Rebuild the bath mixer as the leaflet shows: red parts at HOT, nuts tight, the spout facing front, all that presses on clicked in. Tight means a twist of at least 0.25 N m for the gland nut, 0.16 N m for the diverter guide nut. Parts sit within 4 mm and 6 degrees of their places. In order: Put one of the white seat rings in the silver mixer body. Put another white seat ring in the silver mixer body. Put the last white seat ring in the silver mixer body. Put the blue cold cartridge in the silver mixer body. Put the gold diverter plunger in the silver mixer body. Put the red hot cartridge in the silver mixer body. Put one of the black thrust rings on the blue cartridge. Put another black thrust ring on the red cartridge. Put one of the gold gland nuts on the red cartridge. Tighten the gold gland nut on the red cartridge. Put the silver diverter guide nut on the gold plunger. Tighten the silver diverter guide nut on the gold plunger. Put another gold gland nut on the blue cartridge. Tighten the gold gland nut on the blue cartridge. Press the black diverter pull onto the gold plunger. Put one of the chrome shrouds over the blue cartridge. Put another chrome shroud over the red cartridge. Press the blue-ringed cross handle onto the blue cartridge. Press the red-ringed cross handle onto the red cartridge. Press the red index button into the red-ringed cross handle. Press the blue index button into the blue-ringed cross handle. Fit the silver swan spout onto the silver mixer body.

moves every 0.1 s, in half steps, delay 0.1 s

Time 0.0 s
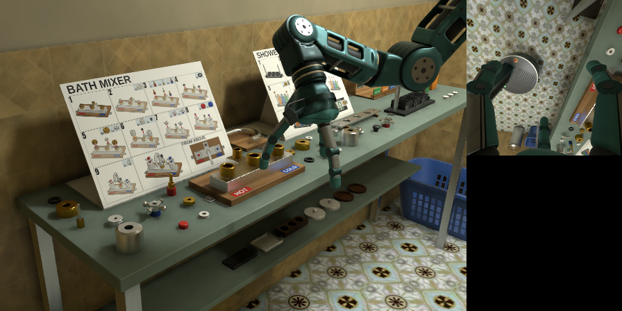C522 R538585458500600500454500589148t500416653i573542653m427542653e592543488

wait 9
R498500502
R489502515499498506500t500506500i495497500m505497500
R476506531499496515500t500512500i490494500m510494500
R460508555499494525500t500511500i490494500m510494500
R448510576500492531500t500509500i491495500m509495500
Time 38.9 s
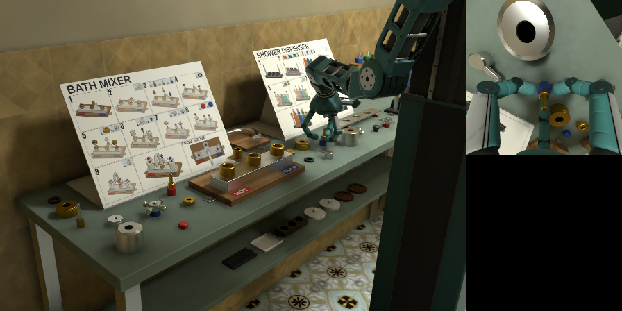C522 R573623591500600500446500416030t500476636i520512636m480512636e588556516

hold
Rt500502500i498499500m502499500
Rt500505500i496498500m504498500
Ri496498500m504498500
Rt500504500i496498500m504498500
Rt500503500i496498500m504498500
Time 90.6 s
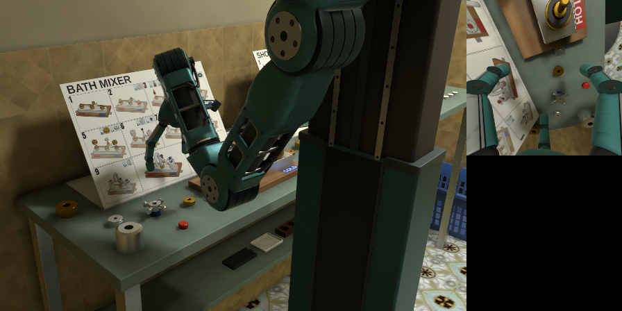C522 R472602501500600500495500400123t500431653i561535653m440535653e500590446

Rt500505500i490494500m510494500
R500498500t500507500i490494500m511494500
R500496500t500508500i490494500m510494500
Rt500508500i490494500m510494500
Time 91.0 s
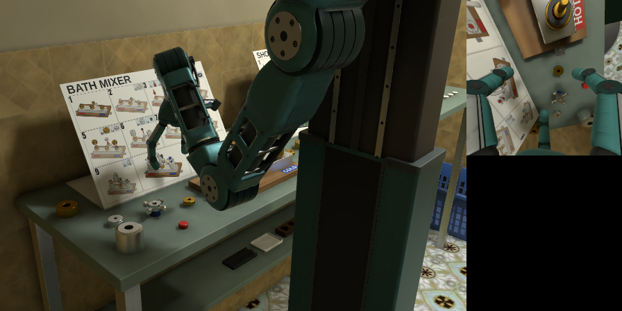C522 R472601501500600500495500400099t500438652i549528653m452528652e500590446

R500498500t500508500i490494500m510494500
R500496500t500508500i490494500m510494500
R500486500t500508500i491495500m505497500
R496472499500498500500t500510500i496497500m504497500
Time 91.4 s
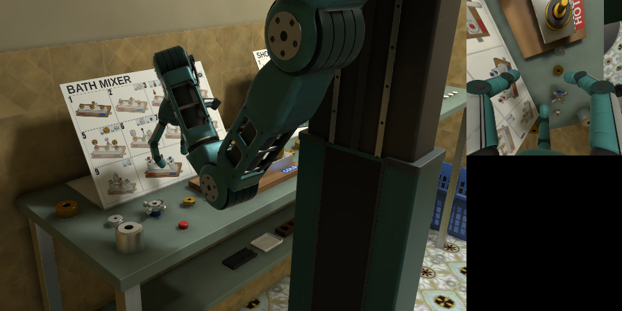C522 R472600501500600500495500400075t500448652i537521653m463521653e499589446

R473450499500488500500t500512500i496498500m504498500
R447436500500474500500t500504500i494496499m506496499
R424440497500460500500t500518495i474485490m526485490
R413456493500454500500t500504500i500500499m501500500
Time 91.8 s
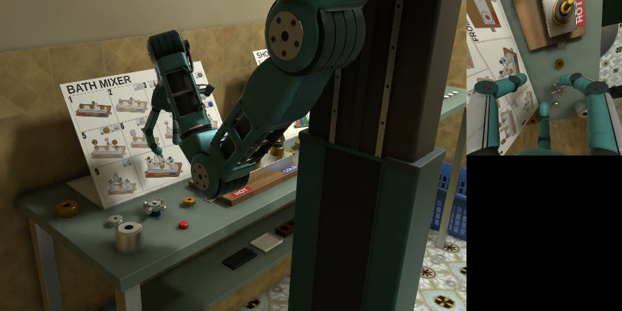C522 R464590501500600500507500400058t500459652i530518652m469518652e491582452

R403468487500460500500t500512498i491495497m509495497
R399472484500470500500t500495502i513508504m487507504
R395474476500476502500
R394476470500478502500
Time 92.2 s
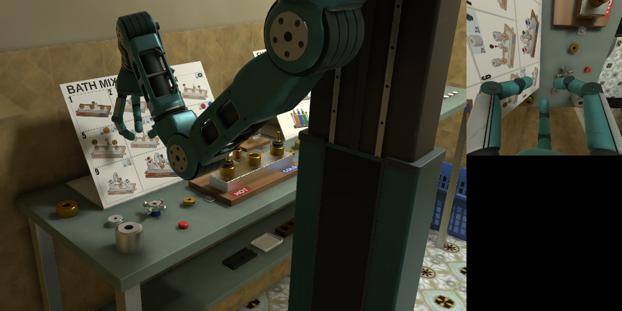C522 R444583498501600500533500406045t500467651i526515651m474515651e480574452

R397478464500478502500
R400476459500482502500
R412480459500494502500
R427488462500510502500
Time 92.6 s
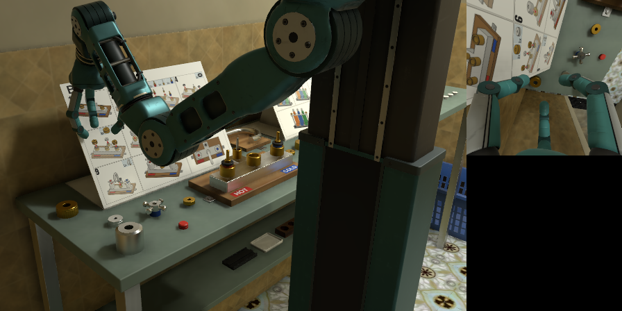C522 R423578490500600500546500411057t500463652i532518652m468518652e468566448

R449496469500534500500
R465502478500552500500
R476508482500558502500
R478516484500556502500
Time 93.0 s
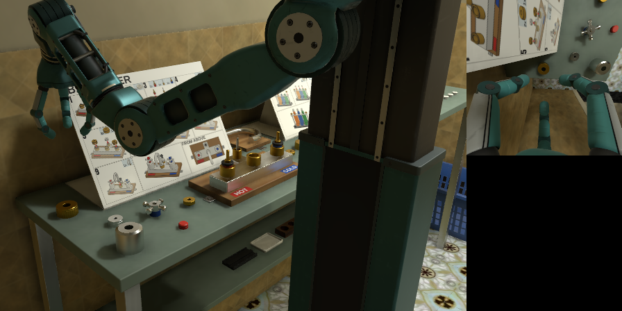C522 R413578484500600500521500402057t500463652i532518652m468518652e462561443

R483542487500542500500
R485572489500524500500
R493598493
R498606498
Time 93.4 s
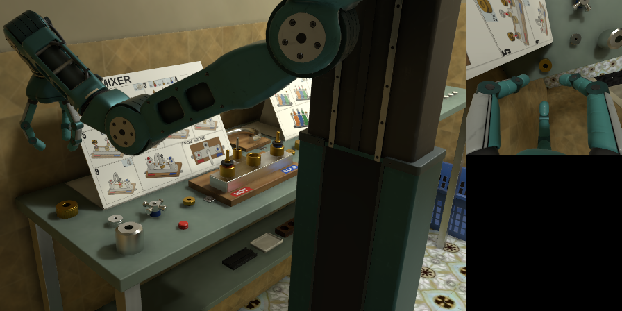C522 R409589482500600500495500400057t500463652i532518652m468518652e462563440

R500608500500500500500
R500600500
R500580500
R502556500
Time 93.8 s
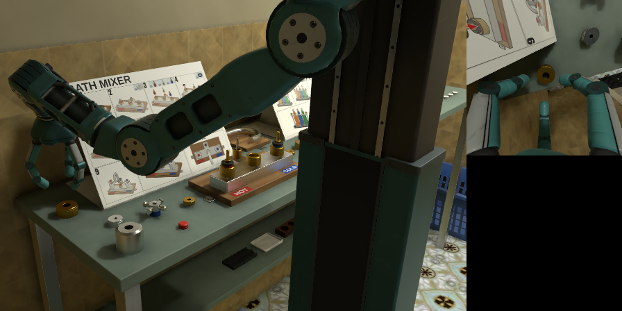C522 R409610482500600500495500400057t500463652i532518652m468518652e466570438

R500530500
R500514500
R500504500
hold
